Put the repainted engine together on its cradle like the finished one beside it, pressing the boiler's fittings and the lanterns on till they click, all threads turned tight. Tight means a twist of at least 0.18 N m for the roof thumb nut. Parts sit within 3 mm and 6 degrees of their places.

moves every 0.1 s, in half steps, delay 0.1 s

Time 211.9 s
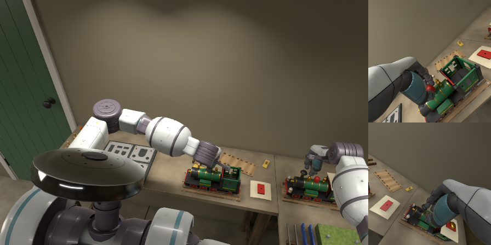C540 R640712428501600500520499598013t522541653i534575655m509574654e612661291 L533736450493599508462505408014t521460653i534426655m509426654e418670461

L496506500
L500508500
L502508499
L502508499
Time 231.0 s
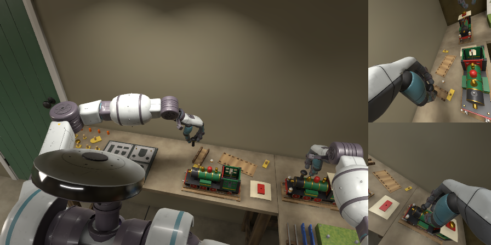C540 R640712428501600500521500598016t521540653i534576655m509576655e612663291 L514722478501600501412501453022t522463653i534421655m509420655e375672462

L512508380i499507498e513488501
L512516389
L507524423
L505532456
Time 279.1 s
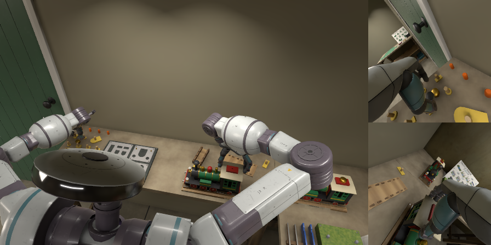C540 R560736451494598481598502481098t522500654i534619655m509619655e599649378 L335766531496600502592505462021t524470634i525413635m508446593e304701421

R500510500
R500508500
R500506500
hold
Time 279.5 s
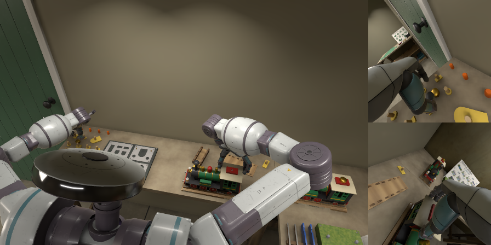C540 R561738451494598481598502481098t522500654i534619655m509619655e599650379 L335766531496600502592505462021t524470634i525413635m508446593e304701421

hold
Rt500517501i500493501m499491499 L499512498
Rt500506501i500497501m500497500 L501524497
Rt500499500i500501500m500501500 L501536497
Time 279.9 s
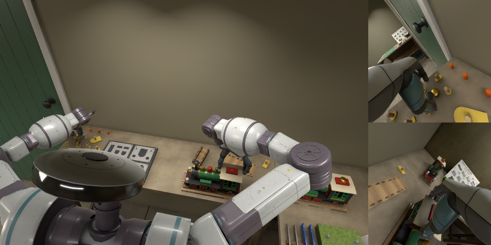C540 R561738451494598481598502481099t522500654i534619655m509619654e599650379 L335767531496600502592505462021t524470634i525413635m508446593e304702421

L500540500
Ri500501500m500501500 L500538500
Rt500499500i500501500m500501500 L500528500
Rt500498500i500502500m500503500 L500518500
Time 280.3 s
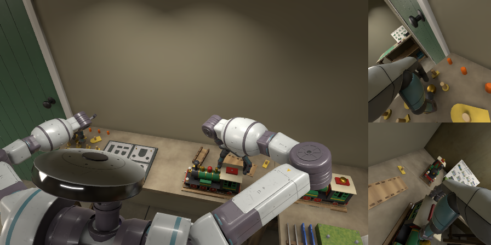C540 R560738451494598481598502481103t522498654i534621655m509621655e599650379 L336775531496600502592505462021t524470634i525413635m508446593e305705421

Rt500496500i500503500m500504500 L500512500500498500500
L500506500
Rt500497500
Rt500498500
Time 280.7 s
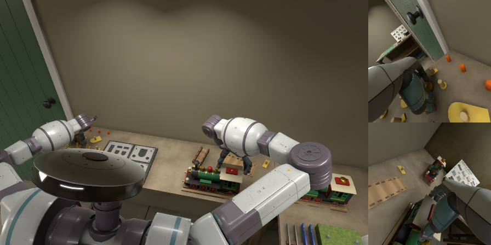C540 R561738451494598481598502481110t522494654i534625655m509624655e599650379 L336777531496600502593505463021t524470634i525413635m508446593e306705421

Rt500498500 Lt500497500i500503500
Lt500495500i501505500
hold
Li501505500
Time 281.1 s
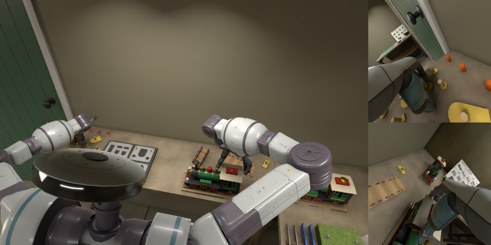C540 R560738451494598481598502481113t522492653i534625655m509625655e599650379 L336777531496600502593505463016t524467634i526417635m508446593e306705421

Rt499499500 Li500505500
Lt500498499i500505500
Lt500501499i500501499
Ri500501500 Lt500498498i500502498m501500498
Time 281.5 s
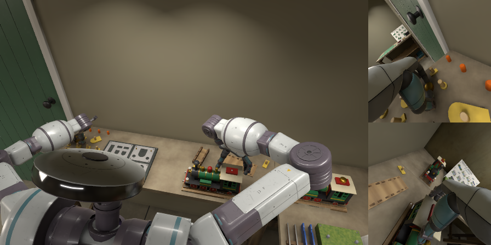C540 R560738451494598481598502481113t521491653i534625655m509625655e599650379 L335777531496600502593505463012t524466633i526421636m508446593e306705421

Lt501495498i501505498m501501496
Lt501494498i501506498
Lt501493498i501507498m500500496
Li501507498m500500496
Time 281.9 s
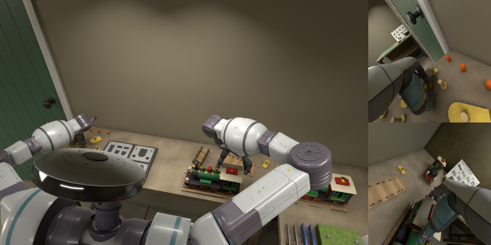C540 R560738451494598481598502481114t521491653i534626655m509625655e599650379 L335777531496600502593505463010t524465632i526422635m509447589e306705421

Lm500500496
Li501507497m500500496
Lt500493498m500500496
R500488500 L500488500e496486500
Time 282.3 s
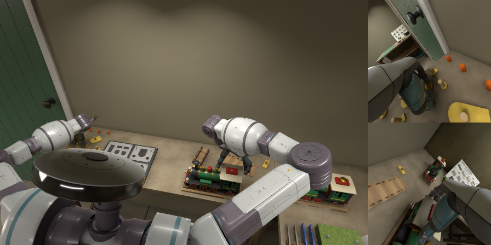C540 R561738451494598481598502481114t521491653i534626655m509625655e599650379 L336777531496600502593505463010t524464633i526422635m509447584e306705421

R500468500e496480495 L500466500500502500500m500500497
R502440499502494499500 L500434500500506500500
R507416495503484501500 L504404499500514500500m500499498
R520406490506474504500 L509382495497520499500
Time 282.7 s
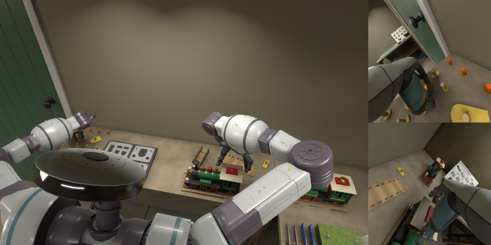C540 R561730451495598481599502483114t521491653i534626655m509625655e600645375 L336768531496600502592505460010t524464633i526422635m509446581e303700420

R537414486507468506500e530482420 L516370492497524499500m500498498e479454484
R557432481507462506500e538496407 L528370489497528499500e480452486
R571448480507458506500e541514395 L540372487500530500500
R583464475508454505500e549550381 L559386480498532501500
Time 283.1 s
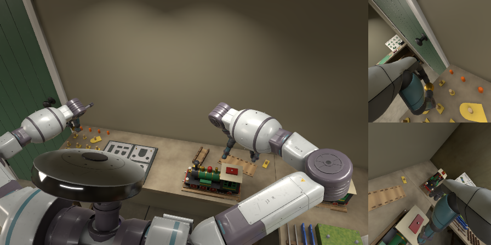C540 R569713448495599484600506508114t521491653i534626655m509625655e607644356 L340742529496600502583504444011t524464633i526422635m509444579e299691417

R595476473510450505500e551582370 L579402470497532499500
R604488469510446505500e546602361 L597428463497534499500
R611496467510440505500e533602355 L610454458499534498500
R615500465510436505500e522602353 L619478457497534499500
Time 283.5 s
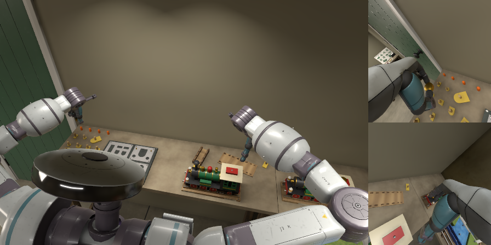C540 R589709443497599489590508543114t521491653i534626655m509625655e616662329 L356724523497600502567504426011t524464633i526422635m509444579e299688418

R621500463512432504500 L622492456497536499500
R626502461512432504500 L624502455497538499500
R629502462511434502500 L625502453497540499500
R627506463511440502500 L625500453497540497500e526504529
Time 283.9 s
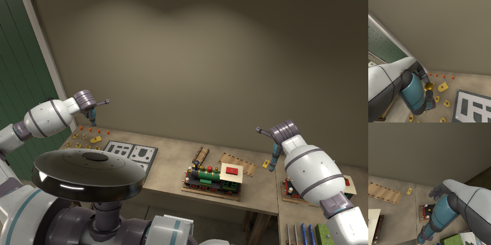C540 R613709435499600494559506580114t521491653i534626655m509625655e616678304 L381722514497600502546503411011t524464633i526422635m509444579e304689423

R621512465511446500500 L628502454499542496500e529502532
R604516469508456499500 L626502455499542496500e532504533
R575524478506468500500 L625504453497544499500e540512538
R545520489504482499500 L626500455497544499500e546508543
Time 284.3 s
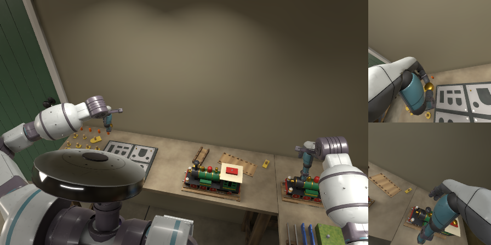C540 R636711429500600499527501596114t521491653i534626655m509625655e614684294 L407722504498600502518503402011t524464633i526422635m509444579e311690430

R519516495 L626504455499542496500e549510544
R504502500 L625500453499542496500e553508544
R498498501500500500500 L625500453499544498500e560510546
L625498453499544498500e564508546
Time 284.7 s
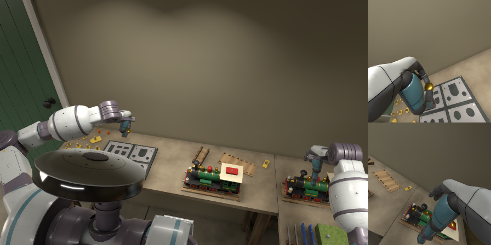C540 R640713428501600500522500598114t521491653i534626655m509625655e614684294 L433722494499600502488502401011t524464633i526422635m509444579e322691439

L627502452499544496500e564510544
L603502461499536496500e558508536
L556500479
hold
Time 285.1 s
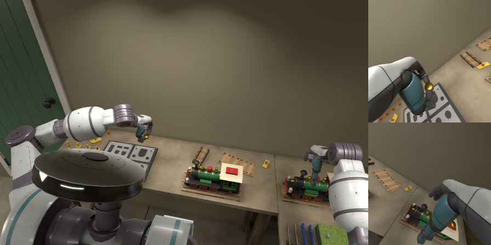C540 R641714428500600500522500598114t521491653i534626655m509625655e614684294 L456722486500600502461502408011t524464633i526422635m509444579e333693447

L496500501499500498500
hold
hold
L551500483500516500500
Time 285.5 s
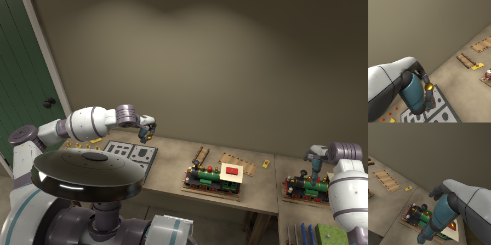C540 R640713428500600500522500598114t521491653i534626655m509625655e614684294 L456722485501600501461502408011t524464633i526422635m509444579e333693447

L601498462500534500500e565504535
L631500451499542498500e589504543
L630498453501542497500e592504540
L627500452501540497500e595508537
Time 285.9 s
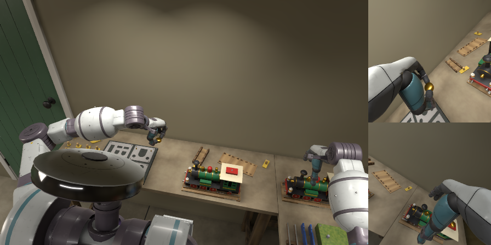C540 R640713428500600500522500598114t521491653i534626655m509625655e614684294 L475722478501600501442502419011t524464633i526422635m509444579e349694454

L625500451501540497500e598506534
L625498453501538497500e603504530
L627500452499538498500e606506526
L627500452501538497500e608504521
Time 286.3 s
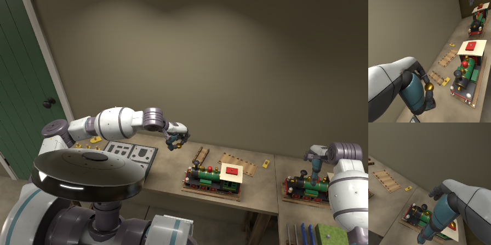C540 R640713428501600500522500598114t521491653i534626655m509625655e614684294 L501722469502600501422502438011t524464633i526422635m509444579e370695461

L627502452501536497500e611504516
L625498453501534497500e611504510
L625498453501532497500e615500504
L625502453501530497500e615500499
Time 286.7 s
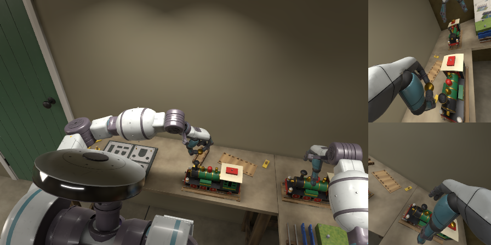C540 R640713428500600500522500598114t521491653i534626655m509625655e614684294 L527722459503600501409503460011t524464633i526422635m509444579e393695463

L625510453501530497500e615504493
L620524455499528498500e608514487
L609536459500524496500t502493498e596518483
L573548472501516497500e563528485
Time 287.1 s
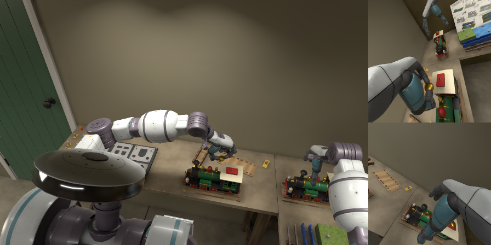C540 R640713428500600500522500598114t521491653i534626655m509625655e614684294 L551725450503600501402503479011t524464633i526422635m509444579e416696461

L537546486501510497500e530528489
L511534496
L502518499499502498500
L500506500
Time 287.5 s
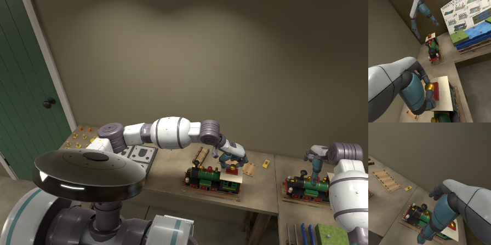C540 R640713428500600500522500598114t521491653i534626655m509625655e614684294 L559733447504600501401504486011t525464633i526422635m509444579e420700459

hold
hold
hold
hold
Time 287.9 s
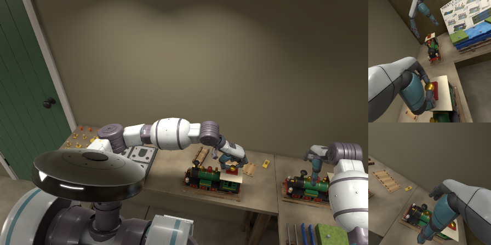C540 R640713428500600500522500598114t521491653i534626655m509625655e614684294 L559734447504600501401504486011t525464633i526422635m509444579e420700459

hold
hold
L501500502
L499502503499500496500
L499504503
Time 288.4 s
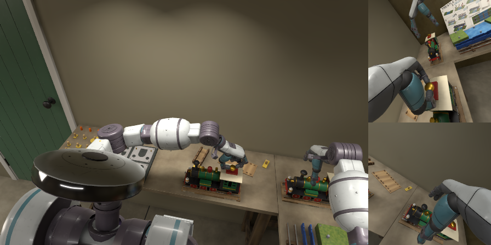C540 R640713428500600500522500598114t521491653i534626655m509625655e614684294 L559734447504600501401504486011t525464633i526422635m509444579e419701459

L499506503
L500506500
L502508499
L502508499
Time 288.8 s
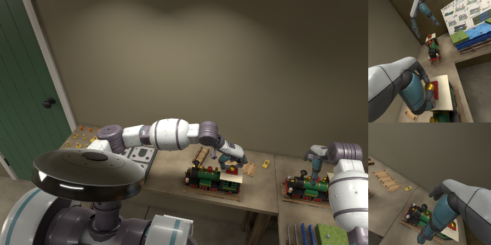C540 R640713428500600500522500598114t521491653i534626655m509625655e614684294 L559735447506600500401506486011t525464633i526422635m509444579e419702459

L500508500
L498508501
hold
hold
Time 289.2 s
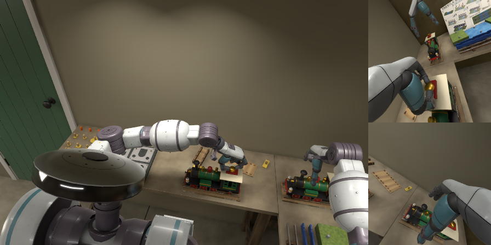C540 R640713428500600500522500598114t521491653i534626655m509625655e614684294 L559737447506600500401506486011t525464633i526422635m509444579e419703459

hold
Lt500495498i501506498
Lt500498499i500502499
Lt500501500i500499500
hold
Lt500501500i500499500
Lt500501500
Lt500504500i500497500
Lt500505501i499496500
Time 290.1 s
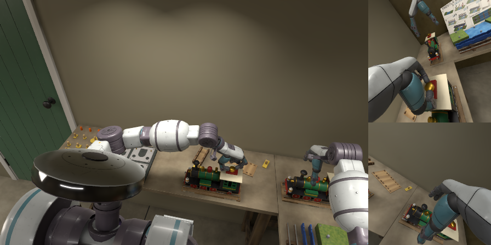C540 R640713428500600500522500598114t521491653i534626655m509625655e614684294 L559737447506600500401506486014t525466633i526420635m509444579e419703459

Lt500504500
Lt499500500i500497500m500501506
L502496499i500498500m500500507
L502482499i500499500m500500507
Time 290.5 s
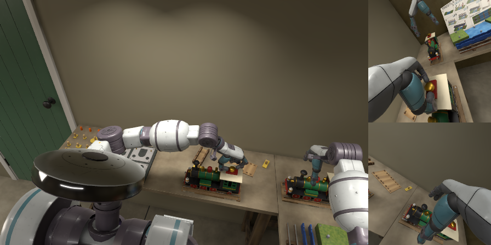C540 R640713428500600500522500598114t521491653i534626655m509625655e614684294 L559737447506600500401506486020t524470634i526416635m509445582e419703459

L497462499m500500507
L481440501m500501506
L460430500499500503500m500501505e471460513
L428438502m500500503e442464517
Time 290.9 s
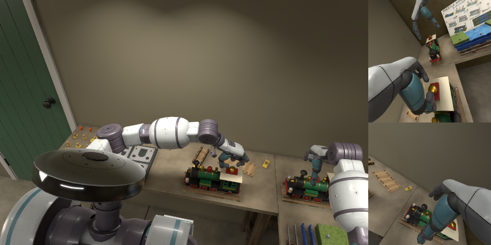C540 R640713428500600500522500598114t521491653i534626655m509625655e614684294 L557728447506600500401506486019t524469634i526415635m509446590e416698460

L401458503500500504500e416476517
L386482503e400492512
L384492503500500504500
L387508502
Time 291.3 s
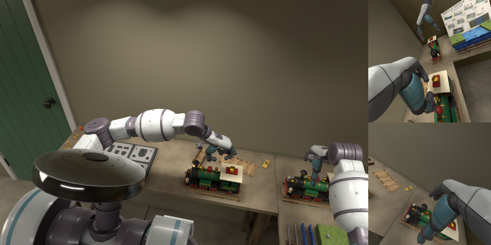C540 R640713428500600500522499598114t521491653i534626655m509625655e614684294 L537720448504600501401504486019t524469634i526415635m509445593e397695463

L398514502500502504500
L423522501
L451524501
L477522500497500503500
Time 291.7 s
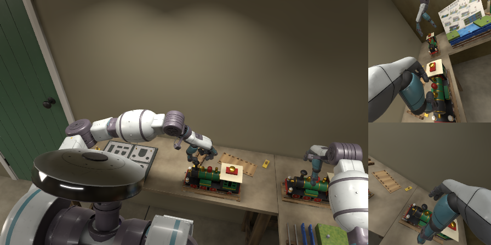C540 R640713428500600500522500598114t521491653i534626655m509625655e614684294 L519723448503600501401503487019t524469634i526415635m509445593e382698462

L490512502
L497504499
hold
hold
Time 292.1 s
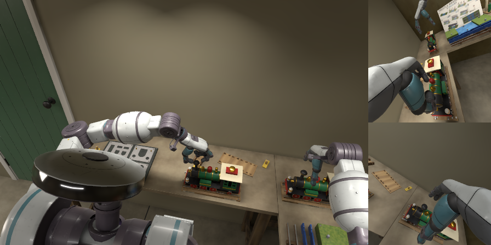C540 R640713428500600500522500598114t521491653i534626655m509625655e614684294 L516725448502600500401502486019t524469634i526415635m509445593e380699462

hold
hold
Lt501499500i500499500
Lt516491503i499490504m499500507
Lt545471500i500458510m498487539
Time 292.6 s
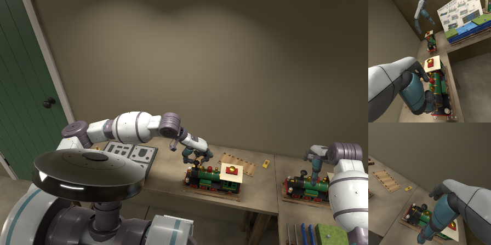C540 R640713428500600500522500598114t521491653i534626655m509625655e614684294 L516725448501600500401501486018t528467635i525412636m509446594e380699462

Lt558448486i503431499m496434561
Lt544432467i510427482m498380533
Lt506430458i511452476m500382491
Lt492453466i509479484
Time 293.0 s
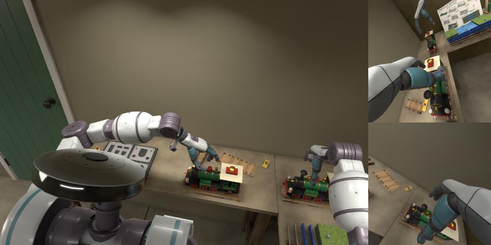C540 R640713428500600500522500598114t521491653i534626655m509625655e614684294 L516725448501600500401501486044t590396607i533330627m505334645e381699462

Lt485476483i504495495m501485488
Lt492496499i497512512m500510508
Lt496516512i489547532m499553525
Lt489535518i488586534m500606504
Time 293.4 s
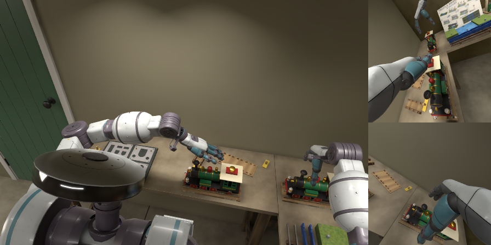C540 R640713428500600500522500598114t521491653i534626655m509625655e614684294 L516725448501600500401501486020t574377597i531341637m506334644e380699462

Lt475550511i494593518m502611458
Lt460554499i500568501m503571444
Lt470537492i502534495m502522462
Lt482521495m501504489
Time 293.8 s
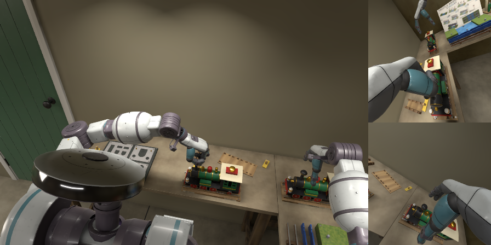C540 R640713428500600500522500598114t521491653i534626655m509625655e614684294 L516725448502600500401502486000t540439607i525434655m508445601e380699462

Lt490505493m500501493
Lt496502497i500502499m500500494
Ri498500500m500493500 Lt498501498i500502499
Rt500498499i494502499m498466492 Lt499500498i500502499m500500498
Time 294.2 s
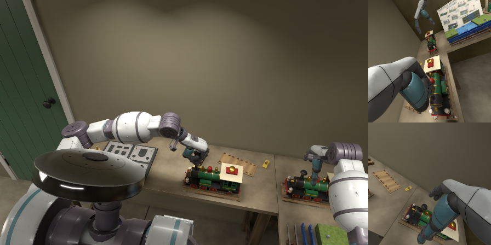C540 R640713428500600500522500598113t521491653i533626655m509623655e614684294 L516725448502600500401501486000t530445601i526439654m508446594e380699462

Rt500496499i491503498m498439467 Li500501500
Ri492503498m500443448
Rt501497499i494502498m505468454 Li500501500
Ri496501500m502492474 Li500501500
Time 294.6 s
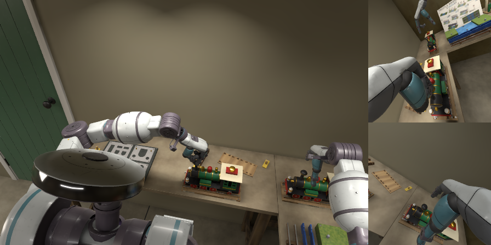C540 R640713428500600500522500598085t521487652i524629653m509557605e614684294 L516725448502600500401501486000t530445600i526439654m508446593e380699462

Rt500499500i498501500m500497491
Rm500499494
hold
R498498501500498500500t500507502i500498501 L500496500
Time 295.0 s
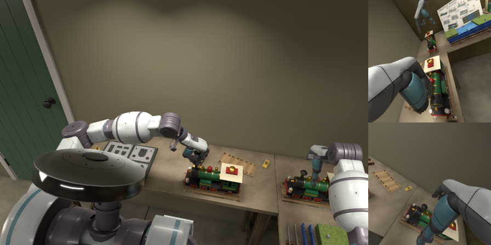C540 R640713428500600500522500598086t521486652i522630653m509555594e614684294 L516725448502600500401501486000t530445600i526440654m508446593e380699462

R484488504500484500500t500511502i500495502 L497478499500496496500e492486501
R464478507500468500500t500513501i500492502 L493456492503492490500
R440476512500450500500t500512500i500490501 L475438469503484480500
R425484516500436500500t500509500i500491500 L456440452500478472500
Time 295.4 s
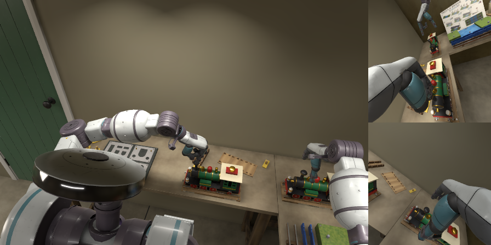C540 R634710429501600501502499600066t521500654i522620656m509555593e614683296 L515717445508600501402509481000t530445600i526440654m508446593e377697462

R419488518501428502500t500509500i500493499 L440472478500474466500
R421492517499426503500t500509499i500492499 L438514517497474465500
R425498517498424501500t501510495i500491500 L455572538498480471500
R431500520498424501500t502511487i500490496 L477612536497486480500e432600449
